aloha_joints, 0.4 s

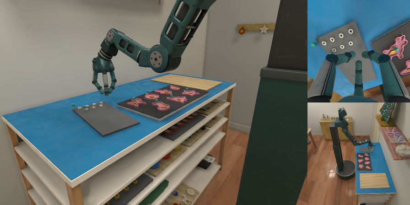R joints 1 24 87 19 -76 151, 569 24 868, -1 0 -100, -88 -48 1, 20, tips 0 -18 152, 16 9 152, -16 9 152. Torso joints 702. Base. Camera -139 509 1115, 61 -71 -34, -76 -65 -1
[0.022, 0.419, 1.516, 0.332, -1.326, 2.642, 0.13, 0.000, -0.018, 0.152, 0.016, 0.009, 0.152, -0.016, 0.009, 0.152, 0.702, 0.000, 0.000, 0.000]

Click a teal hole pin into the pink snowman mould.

[-0.164, 0.545, 1.280, 0.232, -1.165, 2.788, 0.13, 0.000, -0.018, 0.152, 0.015, 0.009, 0.152, -0.015, 0.009, 0.153, 0.702, 0.000, 0.000, 0.000]
